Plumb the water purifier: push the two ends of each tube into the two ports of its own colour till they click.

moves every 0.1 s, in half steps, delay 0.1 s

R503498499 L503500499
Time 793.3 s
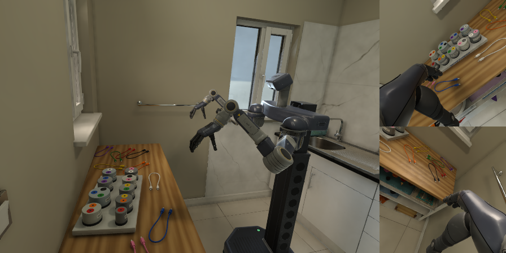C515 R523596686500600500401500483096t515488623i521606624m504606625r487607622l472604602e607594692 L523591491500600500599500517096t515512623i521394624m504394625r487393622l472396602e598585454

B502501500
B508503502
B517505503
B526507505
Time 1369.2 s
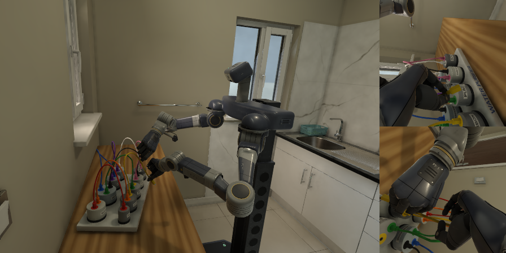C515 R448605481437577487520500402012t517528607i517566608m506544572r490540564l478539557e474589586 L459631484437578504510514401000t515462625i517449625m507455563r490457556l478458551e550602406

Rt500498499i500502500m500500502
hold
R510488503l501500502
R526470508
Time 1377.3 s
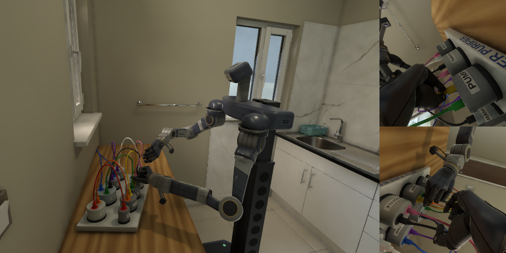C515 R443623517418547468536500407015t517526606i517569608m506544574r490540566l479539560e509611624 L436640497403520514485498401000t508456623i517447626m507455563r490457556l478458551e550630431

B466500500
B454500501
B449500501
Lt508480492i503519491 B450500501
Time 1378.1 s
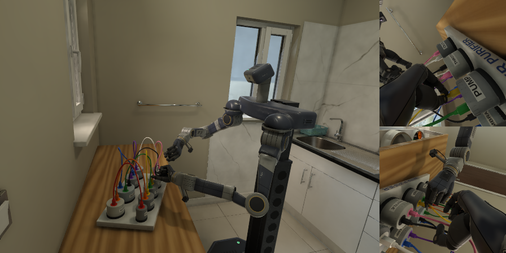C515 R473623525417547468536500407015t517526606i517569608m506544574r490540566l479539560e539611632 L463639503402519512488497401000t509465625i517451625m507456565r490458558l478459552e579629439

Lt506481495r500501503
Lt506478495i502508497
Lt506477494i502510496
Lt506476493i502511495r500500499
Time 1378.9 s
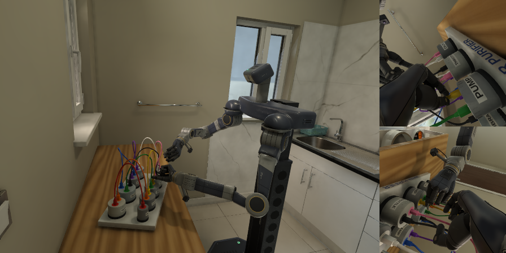C515 R472623525418547468536500407015t517526606i517569608m506544574r490540566l479539560e538611632 L463639503403519513486497401000t510469627i518454624m507456567r490459560l478460554e579629438

L504496500500500500500t506470490i502516492m500500498r500499498
Lt507469490i504517492
Ll501499499
Lt507468489i504518491m500500499r500500499
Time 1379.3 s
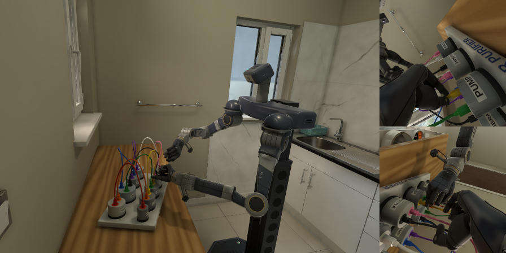C515 R472623525418547468536500407015t517526606i517569608m506544574r490540566l479539560e538611632 L462639503403519513486497401000t510468626i517453624m507456566r490458558l478460553e578629439

Lt507467488i504519490
Lt507469489i504518491
Lt506481494i501505497m500500503r500500502l500500501
Lt505499497i499487501m500501507r500501505l500502503
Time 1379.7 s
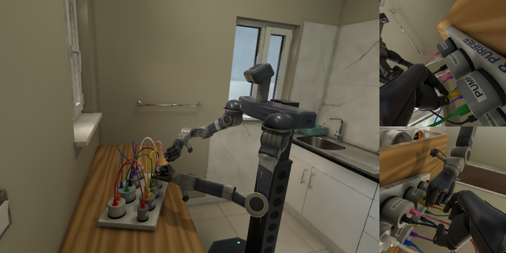C515 R472623525418547468536500407015t517526606i517569608m506544574r490540566l479539560e538611632 L462639503403519513487497401000t510468626i517453624m507456565r490458558l479459553e578629439

Lt505507498i498478501m499501509r500502507l501502506
Lt505509498i498477501m499500506r500502506l500502505
Lt503507499i498486501m500500502l500501504
Li499496500m500500501r500500502
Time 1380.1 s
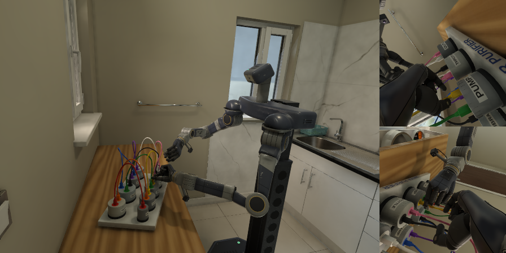C515 R472623525418547468536500407015t517526606i517569608m506544574r490540566l479539560e538611632 L463639503403519513486497401012t515473624i516435625m506457573r490460564l479461558e578629439

Lt500501500
Lt499499500
hold
hold
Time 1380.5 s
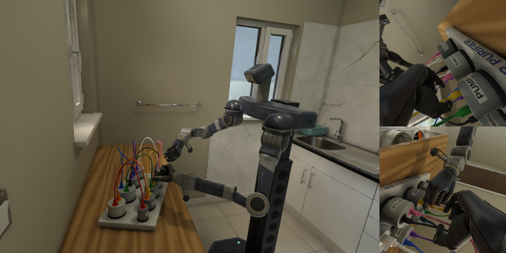C515 R472623525418547468536500407015t517526606i517569608m506544574r490540566l479539560e538611632 L463639503403519513486497401018t515476624i515431625m506457574r490460566l479461559e578629439

R519494511 L522492499
R535488523 L540488495
R545484530 L557482493e545502482
R547484531 L567478492e551500479
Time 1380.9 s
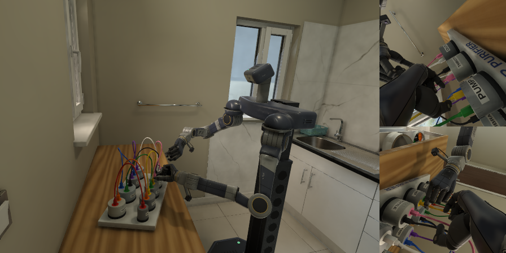C515 R477621528418547468536500407015t517526606i517569608m506544574r490540566l479539560e544611636 L469637503403519513486497401017t515475624i515431625m506457574r490460566l479461560e585630436

R547486531 L569478492e558500480
R545486530 L569480492e559500486
R543486529 L559482494e552498490
R538488526 L544486495e538498494
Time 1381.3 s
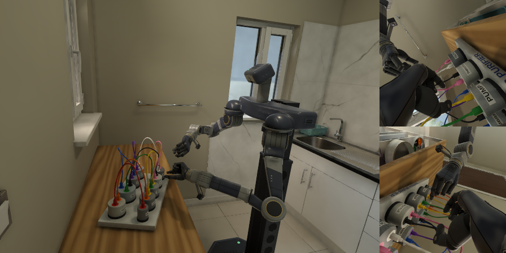C515 R485619534418547468536500407015t517526606i517569608m506544574r490540566l479539560e552610640 L482633501403519513486497401017t515475624i515431625m506457574r490460566l479461560e595630433

R523492516 L524492498e519498495
hold
hold
hold
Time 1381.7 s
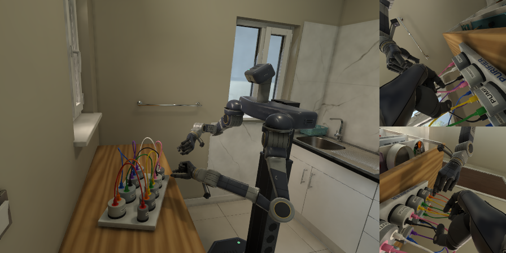C515 R491617537417547468536500407015t517526606i517569608m506544574r490540566l479539560e558608643 L488631500403519513486497401017t515475624i515431625m506457574r490460566l479461560e600630432

hold
hold
R503498502
hold
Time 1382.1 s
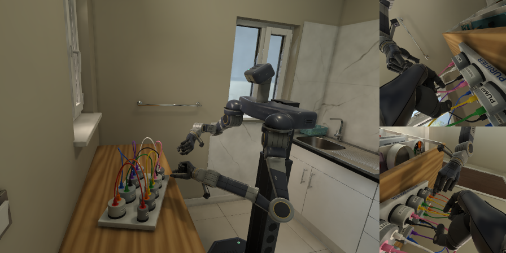C515 R490617537418547468536500407015t517526606i517569608m506544574r490540566l479539560e557608643 L488632500403519513486497401017t515475624i515431625m506457574r490460566l479461560e600630432

R502498501
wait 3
Rt500497504i499503506
Rt500488513i497515515
Rt500474517i498528516
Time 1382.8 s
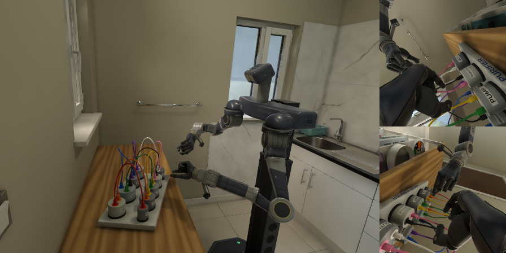C515 R490617538418547468536500407018t517525609i517570611m506544574r490540566l479539560e558607643 L487632500403519513486497401017t515475624i515431625m506457574r490460566l479461560e600630432

Rt500469513i499532509
Rt500473505i501521502
Rt498485500i501510499
hold
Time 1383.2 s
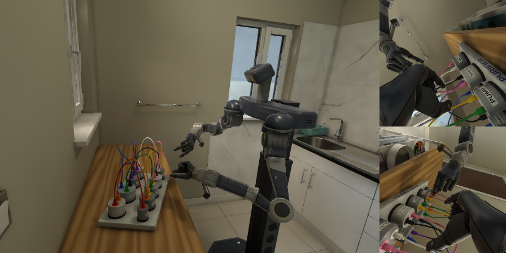C515 R490617538418547468536500407070t517489624i515605624m506544574r490540566l479539560e558607643 L487632500403519513486497401017t515475624i515431625m506457574r490460566l479461560e600630432

hold
R503524499503502495500t499505501i500496501 L503512474502496489500t500497500i500503500
R501548498504504489500t499511501i499488501 L504524449501492478500t500489500i501511500
R500564496505506484500t499515501i499488501 L501532434501488470500i501511500
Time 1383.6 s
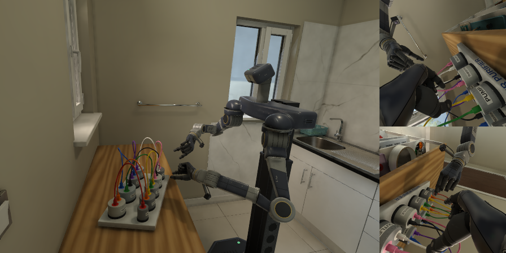C515 R490622538419551470534500406063t515493624i515599626m506544574r490540566l479539560e558609642 L488635495404527510489498401012t515472624i515434625m506457574r490460566l479461560e601628430

R501574494506506482500t500512500i500491500 L500536428501486466500t500497500i500504500
R502578497507506481500t500511500i500491500 L500536424499486465500t501494498i501506498m500500499r500500499l500499499e496464463
R501576498507506481500t500512500i500490500 L500536424501486466500t500499500i500503500m500500501r499500500l500499500e493462464
R501576498507506483500t500513500i500490500 L501538427502486464500t500498501r499500500
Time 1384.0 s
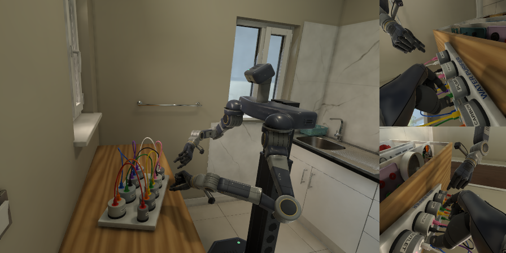C515 R490637537425561476530499405044t515507624i515588626m506544574r490540566l479539560e558613640 L487642480412548502498500400001t515465623i516442625m506457574r490460566l478461559e601623425

R499574497506506485500t500511500i500490500 L500540428502488464500t500500501m500500501r500500501
R497566498504506489500t500509500i500489500 L497542436501488470500t500497499i500504499m500500499r501500500
R494560499502504492500t500508500i500487500 L494546450500490477500t501487496i502513496m500500497r501500497l501500498
R493554500t500509500i500486500 L491548472499494486500t500499500i500499500m500499500r500500499l501501500
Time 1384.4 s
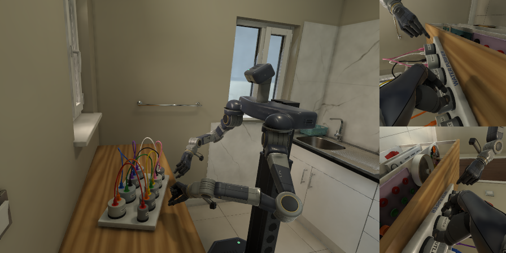C515 R490653537431569481526500404024t515520625i515575626m506544574r490540566l479539560e558618636 L487653466426567495507501400000t515463624i516445625m506457574r490460566l478460559e598617420

R492548502501500498500t500510500i501486500 L490550490m500500501r500500501e485510510
R490544501t500511500i500492500 L491552499e488516514
R491540499i501494499 L490546501r500500501
R496524500t501511496i502485495m500500499r500500499l500500499 L495528501500500500500
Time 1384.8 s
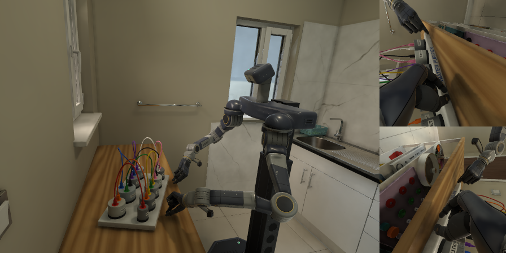C515 R487664537432571482526500403006t515531625i515560626m506544574r490540566l479539560e556619635 L485664463429570494509500400000t515463624i516444625m506457575r490460566l479461559e595619421

Rt500502500i500497500m501500500r500501500l500499500
Rt501510497i502490497m500500499r500500499l500500499
Rt502522491i504481490m500500497r500501498l500500498
Rt500499500i500501500m499500500r500500501l500500501 L500498500
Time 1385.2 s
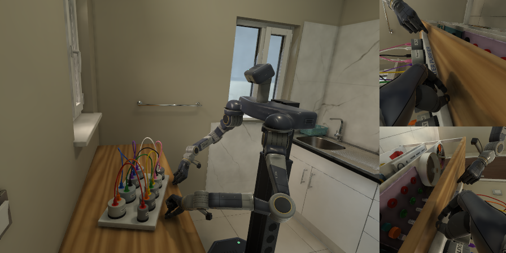C515 R487666537431570482526500403000t516540623i517551623m506544573r490540565l479539558e556619634 L484666463429570494509500400000t515463624i516443625m506457575r490460566l479461559e594620423

R492500502t500502499i500498499m500500497r500500497l500500498 L492498502
R483500502t500495502i499507503m500500502r500500502l500500502e487500495 L483498502
R479498500t500500501i500502501m500500501r499500500l501500500 L481498501
R484498500t500502500i500499500m500500498r500501498l501501498 L484498500
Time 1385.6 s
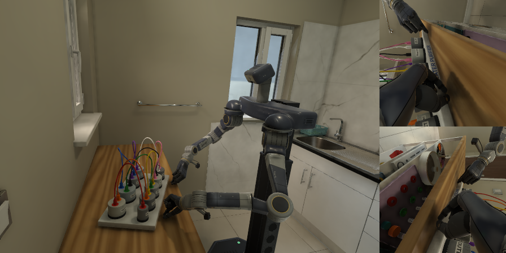C515 R484666537431570482526500403000t515538623i516554625m506544572r490540565l478539558e554619634 L481666463429571494509500400000t515463624i516443625m506457575r490460566l479461559e592620423

R487498502t500499501i500502500m500500501r500500501l500500501 L487498502
R491498499l500500501 L490500501
R489498498m500500502r500500502 L493498500
R487500499m500500501r500500501 L492498498
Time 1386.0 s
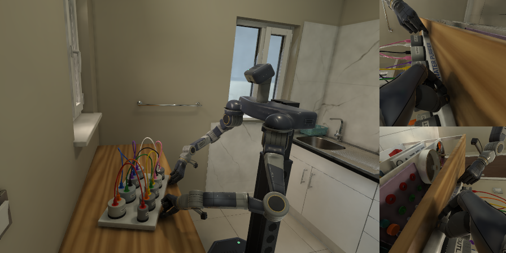C515 R481666537432571482526500404000t516537624i516556625m506544574r490540566l478539559e551618633 L478666463429571494509500400000t515463624i516443625m506457575r490460566l479461559e588620423

R484500500t499499500 L492498498
R482500499 L491500499
R479500500t495497500 L490500497
R477500500t494495501 L487500495
